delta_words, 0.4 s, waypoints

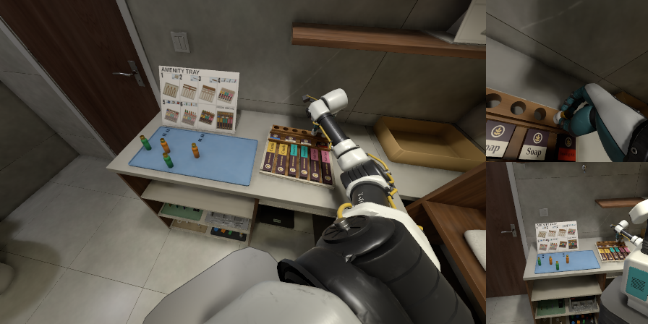R 374 489 656, -1 100 2, 48 -1 88, 12, tips 15 33 124, 22 61 125, 4 60 123, -10 40 66, -22 39 59. Base. Head -32 47. Camera 579, 2 76 65, 100 -2 0

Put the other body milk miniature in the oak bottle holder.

R down 2 tipaway 0 close 12t500506498i500497499m500497499r500500500l500500500 B500500500
